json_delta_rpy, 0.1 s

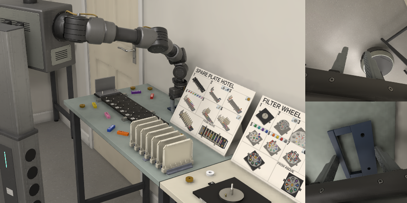R 598 -437 16, 0 0 -100, 92 -38 0, 78. L 448 630 164, 0 0 -100, 24 -97 0, 36. Base. Camera -1294 -1650 947, 75 55 -37, 59 -81 0

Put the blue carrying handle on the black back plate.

{"right": {"position": {"x": -0.1, "y": -0.3, "z": 18.3}, "grip": 0.62}}
